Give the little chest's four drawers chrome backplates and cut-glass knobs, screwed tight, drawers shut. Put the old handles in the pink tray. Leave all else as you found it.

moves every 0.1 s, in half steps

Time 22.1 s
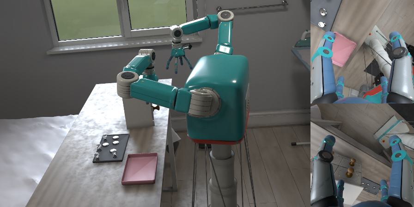C524 R518688782500600500472500404126t500427623i572500623m500572623r428500623e589627791 L478690693500600500528500596126t500573623i573500623m500427623r427500623e458645623

R502498499 L502498499
L499494492
L494490481
L485486461
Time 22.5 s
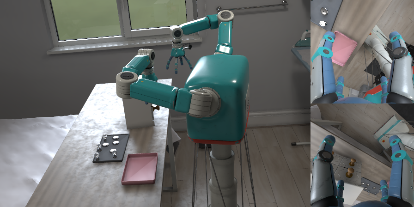C524 R518688782500600500472500404126t500427623i572500623m500572623r428500623e589627791 L477690691500600500528500596126t500573623i573500623m500427623r427500623e458644621

L478486440
L470488419
L462492403
L458498392
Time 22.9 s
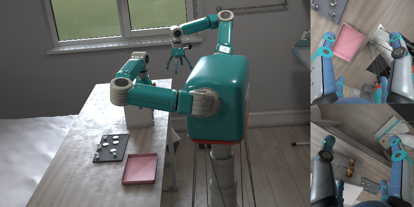C524 R518688782500600500472500404126t500427623i572500623m500572623r428500623e589627791 L470688675500600500528500596126t500573623i573500623m500427623r427500623e453644604

L458506390
L458510390
L457512388
L458512390
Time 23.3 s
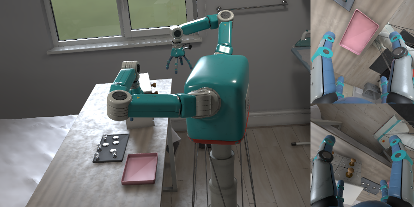C524 R518688782500600500472500404126t500427623i572500623m500572623r428500623e589627791 L459690648500600501528499596126t500573623i573500623m500427623r427500623e453648578

L458512392
L462510401498500501500
L468508414
L476506434
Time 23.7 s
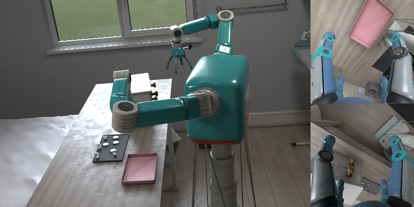C524 R518688782500600500472500404126t500427623i572500623m500572623r428500623e589627791 L451693627500600500528500596126t500573623i573500623m500427623r427500623e460650557

L484504457
L491500478
L497498490
hold
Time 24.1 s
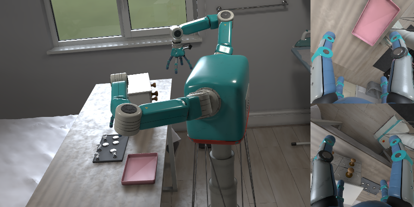C524 R518688782500600500472500404126t500427623i572500623m500572623r428500623e589627791 L449693623500600500528500596126t500573623i573500623m500427623r427500623e463650551

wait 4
L503496501
hold
L502496499
hold
hold
B499500501
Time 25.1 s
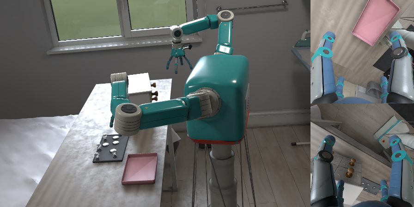C524 R518688782500600500472500404126t500427623i572500623m500572623r428500623e589627791 L449693623500600500528500596126t500573623i573500623m500427623r427500623e463650552

B491500509
B479500523
B466499539
R509494495 B454499552
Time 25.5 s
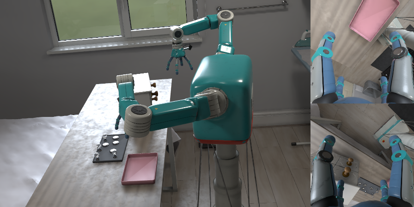C524 R519688778501600500477500403126t500427623i572500623m500572623r428500623e590627791 L459693615500600500523500597126t500573623i573500623m500427623r427500623e477650545

L508496498 B446500562
L504498499 B441501571
R498498501 L499498498 B440500579
B443500581
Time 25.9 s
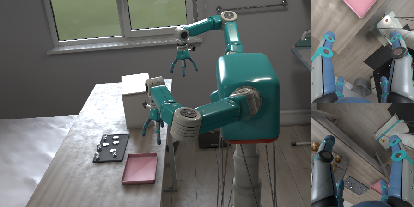C524 R525688767500600500492500400126t500427623i572500623m500572623r428500623e593628791 L492693597500600500508500600126t500573623i573500623m500427623r427500623e519650530

R500498500 B449501578
B457501575
R542488505 B470505552
L509494503 B484507541
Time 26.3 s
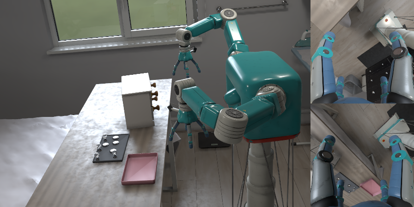C524 R529687758500600500504500400126t500427623i572500623m500572623r428500623e596625789 L518692586499600500495500600126t500573623i573500623m500427623r427500623e554649522

R509504510 B496508538
R513502508501498497500 B504509536
R526498508 B508510532
R525498511 B512513532
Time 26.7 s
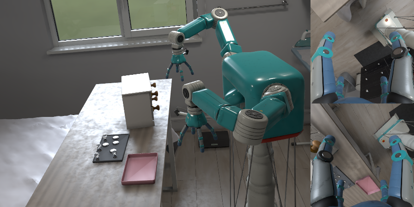C524 R516688749501600500516500401126t500427623i572500623m500572623r428500623e582622787 L525693576500600500483500599126t500573623i573500623m500427623r427500623e570649517

B515515539
B518517545
R509498503 B520519550
R516496505 B523522551
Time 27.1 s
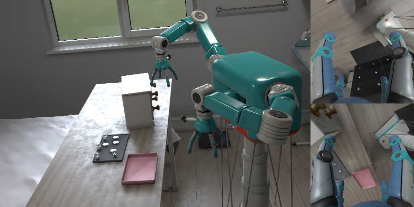C524 R492688732501600500535500406126t500427623i572500623m500572623r428500623e550621780 L533693563500600500465500594126t500573623i573500623m500427623r427500623e588649513

B525525551
B525528553
R509500508502496499500 B523530553
B522533546
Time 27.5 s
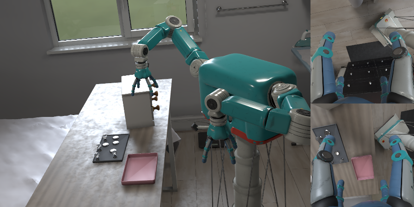C524 R467688704501600501555500416126t500427623i572500623m500572623r428500623e513622765 L543693549500600500446500584126t500573623i573500623m500427623r427500623e609649513

R514496512 B521536536
R510498511500500500500 B518538527
B514540517
B510542505
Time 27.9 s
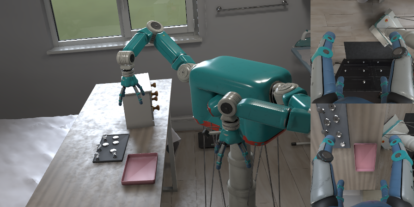C524 R453688682501600501566500425126t500427623i572500623m500572623r428500623e489622749 L552693540500600500434500575126t500573623i573500623m500427623r427500623e622649514

L506496504 B506544491
R511498515
R509498516
hold
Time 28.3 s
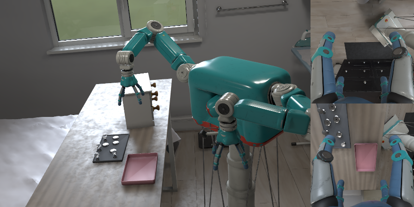C524 R453688684501600501565500424126t500427623i572500623m500572623r428500623e492621750 L548693540500600500435500576126t500573623i573500623m500427623r427500623e617649512

hold
hold
hold
R509498510
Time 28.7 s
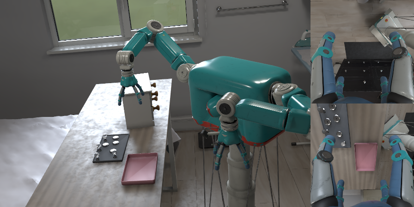C524 R453688683501600501565500424126t500427623i572500623m500572623r428500623e490621749 L550693540500600500435500576126t500573623i573500623m500427623r427500623e619649513

hold
R508498512
R508498512 L503500501 B500500500
R508506510e461554504 L503506501e482526497
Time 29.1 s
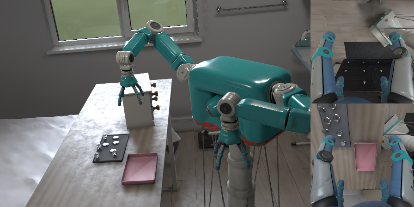C524 R453688683501600501566500424126t500427623i572500623m500572623r428500623e490621749 L550693540500600500434500576126t500573623i573500623m500427623r427500623e619649513

R509520510e454580507 L504520501e480552496
R508536510e454596507 L503534503e475574495
R506544511e457598503 L501542502e475580495
R506542511e459594503 L503542501e476576497
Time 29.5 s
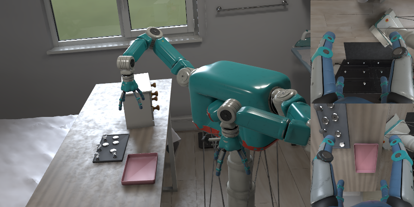C524 R453695683501600501566500425126t500427623i572500623m500572623r428500623e488631750 L550701540500600500434500575126t500573623i573500623m500427623r427500623e618662512

R508530510e458582501 L504530501e479562499
R507514508e460564500 L503512503e479540499
Re460550500 Le481520500
R505498509498500501500 L503498501
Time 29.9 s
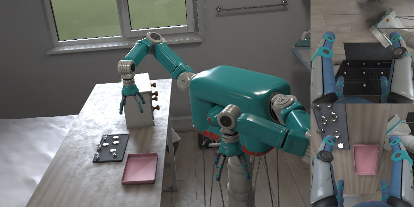C524 R453699683501600501566500425126t500427623i572500623m500572623r428500623e488637750 L550705540500600500434500575126t500573623i573500623m500427623r427500623e617670512

hold
hold
R513500489495492497500t500501500i499500500m500499500r501500500
R522498465488486495500t500504501i494500502m500494502r506500502
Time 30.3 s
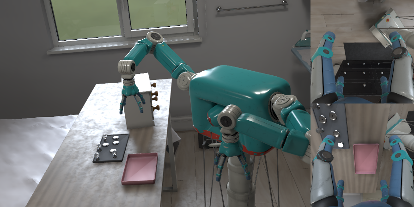C524 R454699682501600498567498426126t500428623i572500623m500572623r428500623e487637750 L550705540500600500434500575126t500573623i573500623m500427623r427500623e617670512

R532498431479478492500t500502500i498500500m500498500r502500500e395630480
R541498398470470491500t500505501i492500502m500492502r508500502e369670452
R552494374465462488500t500500499i500500499m500500499r500500499
R564486361463458489500t500504501i494500501m500494501r506500501
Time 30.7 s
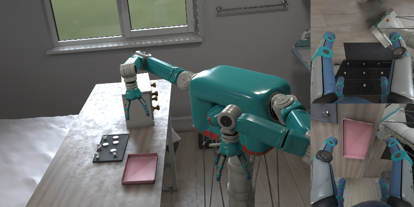C524 R461699660510597480580480443121t500432624i566500625m500566625r434500625e467662743 L550705540500600500434500575126t500573623i573500623m500427623r427500623e617670512

R579474361465456490500t500500499i502500498m500502498r498500498
R590462370468456492500t500504501i495500501m500495501r505500501
R600450381470456493500t500499499i503500499m500503499r497500499
R608442391473458496500t500500499i501500500m500501500r499500500
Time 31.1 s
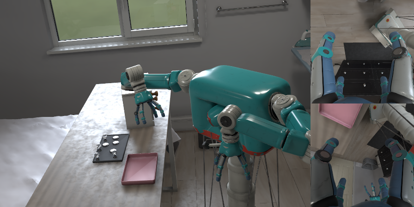C524 R480691631526589463591465478117t500434624i565500624m500565624r435500624e452676715 L550705540500600500434500575126t500573623i573500623m500427623r427500623e617670512

R616436404476460497500t500499499i502500499m500502499r498500499
R622430416478460497500t500501500i501500499m500501499r499500499
R629424431479462494500t500505501i495500501m500495501r505500501
R631418443480466492500t500502500i499500499m500499499r501500499e518464374
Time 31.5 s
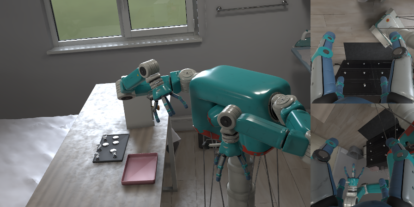C524 R505677612540582459592462512118t500434623i566500624m500566624r434500624e451672683 L550705539500600500434500575126t500573623i573500623m500427623r427500623e617670512

R627408457481470487500t500504501i495500501m500495501r505500501
R620398467484476482500t500500499i500500499m500500499r500500499
R599384481485482473500t500503501i495500501m500495501r505500501
R572372489488490462500t500500499i500500499m500500499r500500499
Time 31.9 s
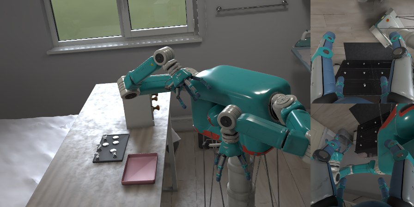C524 R528658605555573459584455531112t500437623i563500624m500563624r437500624e458661662 L550705539500600500434500575126t500573623i573500623m500427623r427500623e617670512

R527364498490500451500t500503501i495500501m500495501r505500501
R485362505494506443500t500499500i501500500m500501500r499500500
R442370515497512440500t500499500i501500500m500501500r499500500
R411384523499516437500t500499499e476534542
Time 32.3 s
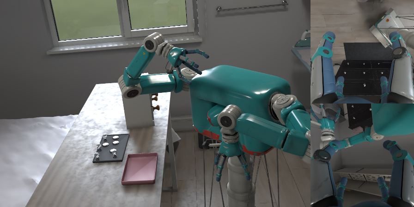C524 R529625605578541454559426533110t500438624i561500624m500561624r439500624e459659662 L550705539500600500434500575126t500573623i573500623m500427623r427500623e617670512

R388402530497518440500t500504500i494500500m500494500r506500500
R373416537498520442500t500502499i499500499m500499499r501500499
R366430546499520446500t500506501i494500501m500494501r506500501
R364444553498518448500t500499500i502500500m500502500r498500500
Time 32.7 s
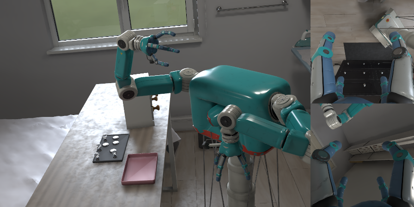C524 R501606612581506442526407527104t500441623i558500624m500558624r442500624e453667675 L550705539500600500434500575126t500573623i573500623m500427623r427500623e617670512

R363458563497518451500t500499500i501500500m500501500r499500500
R363468572497518453500t500498499e489544558
R367476581495518453500t500504500i495500500m500495500r506500500e493542561
R372482590494518456500t500502500i499500499m500499499r501500499e496538560
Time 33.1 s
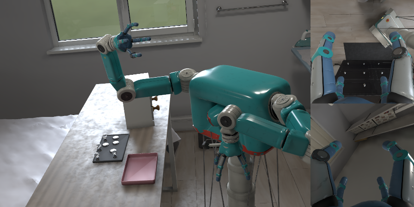C524 R470598627569476432495404528104t500441623i558500624m500558624r442500624e450676690 L550705539500600500434500575126t500573623i573500623m500427623r427500623e617670512

R377490599495516458500t500505500i496500500m500496500r504500500e501538556
R383496607495516458500t500510500i490500500m500490500r510500500e504532558
R392502615493516460500t500501500i498500500m500498500r503500500e506530551
R406504612493516465500t500498500i502500500m500502500r498500500e508532531
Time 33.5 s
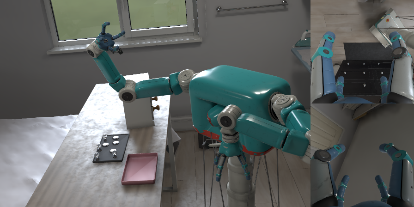C524 R446597646552457426472410533091t500448623i552500624m500552624r448500624e451684705 L550705539500600500434500575126t500573623i573500623m500427623r427500623e617670512

R445502570494508477500e503518503
R485500524
R504496501500500500500
hold
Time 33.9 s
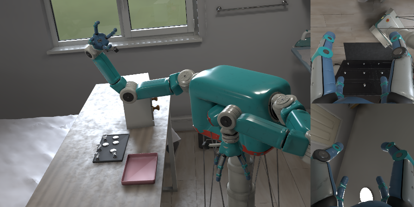C524 R436598658541448425462415537099t500444623i556500624m500556624r444500624e452686708 L550705539500600500434500575126t500573623i573500623m500427623r427500623e617670512

R499498511499502498500t500501500
R469504559495508485500
R439510610493514471500i499500500m500499500r501500500
R432512642491514465500t500505500i496500500m500496500r504500500
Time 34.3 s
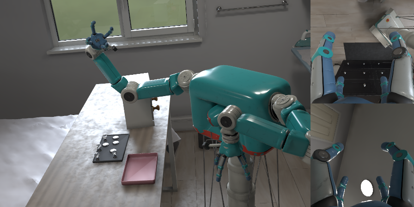C524 R428599670531443424455421542098t500445623i556500624m500556624r444500624e454689715 L550705539500600500434500575126t500573623i573500623m500427623r427500623e617670512

R442510651491514465500t500501500i498500500m500498500r502500500
R457508653489514466500t500504500i495500500m500495500r505500500e517510547
R471506657489512466500t500508500i488500500m500488500r512500500
R483504661487510466500t500501500i497500500m500497500r503500500
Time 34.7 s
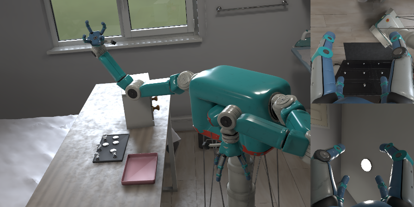C524 R417601703507432427441438552088t500449623i551500624m500551624r449500624e459692729 L550705539500600500434500575126t500573623i573500623m500427623r427500623e617670512

R496500663487508466500t500506500i490500500m500490500r510500500
R513496662486504464500t500496500i505500500m500505500r495500500
R525494660485500461500t500498499i504500499m500504499r496500499
R534500657483494453500t500496499e550490570
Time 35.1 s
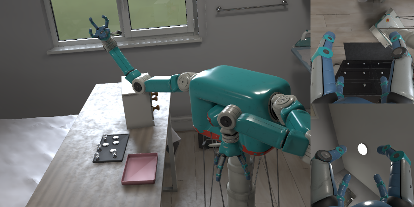C524 R418601738485427434429461559085t500450623i548500624m500548624r452500624e469690745 L550705539500600500434500575126t500573623i573500623m500427623r427500623e617670512

R542508655481488447500t500499500i502500499m500502499r498500499e561494571
R544530650478482440500
R543554639474478433500t500502500i499500500m500499500r501500500
R539580628470478432500t500502500
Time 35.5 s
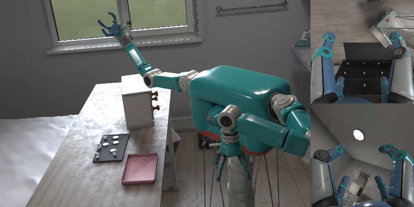C524 R425607770460429442415506552088t500449623i550500623m500550623r450500623e485691761 L550705540500600500434500575126t500573623i573500623m500427623r427500623e617670512

R540600615466482435500i498500500m500498500r502500500
R544616603465486438500t500505500i493500500m500493500r507500500
R549622593467490443500t500502500i498500500m500498500r502500500e591554527
R554626583466494448500t500504500i493500500m500493500r507500500
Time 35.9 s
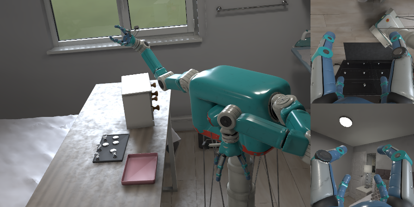C524 R434632793435441453425555535080t500453623i546500623m500546623r454500623e505702769 L550705540500600500434500575126t500573623i573500623m500427623r427500623e617670512

R560628575465496450500t500500501i501500500m500501500r499500500
R567632564464498453500t500500501i501500500m500501500r499500500
R571632557464500455500t500501500i501500500m500501500r499500500
R577632551463500457500t500501499
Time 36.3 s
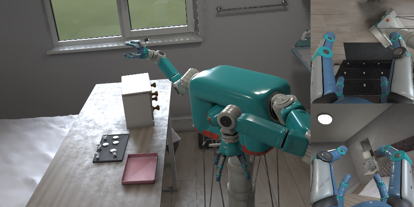C524 R448661808416457466450585515080t500453624i546500623m500546623r454500623e526713770 L550705540500600500434500575126t500573623i573500623m500427623r427500623e617670512

R583632540464502459500t500500499
R585632527462504460500t500504500i493500500m500493500r507500500
R590630517460504462500t500501500i499500500m500499500r501500500
R593630508459504465500t500505500i493500500m500493500r507500500
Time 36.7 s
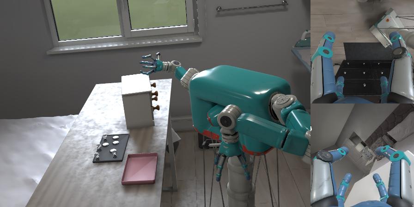C524 R466690814406475479477597489073t500456623i543500623m500543623r457500623e547721764 L550705540500600500434500575126t500573623i573500623m500427623r427500623e617670512

R593630501459506465500t500499500i501500500m500501500r498500500
R584636500461506464500t500499500m500514501
R572610502467504471500i503500500m500513501r497500500
R558576502476504478500m500506500
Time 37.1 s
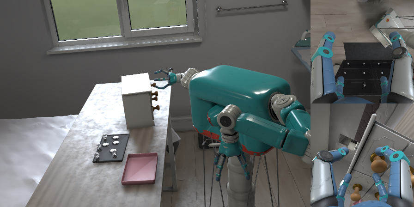C524 R484717814401494487500592462074t500456623i543500623m500543623r456500623e563725755 L550705540500600500434500575126t500573623i573500623m500427623r427500623e617670512

R540548502485502486500m500502500
R520524502491500492500m500499500
hold
hold
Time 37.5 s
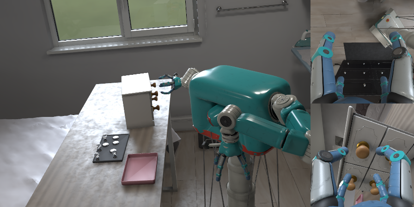C524 R489724814401500489505589454076t500456623i544500623m500545623r456500623e566725753 L550705540500600500434500575126t500573623i573500623m500427623r427500623e617670512

hold
hold
hold
R502498508
hold
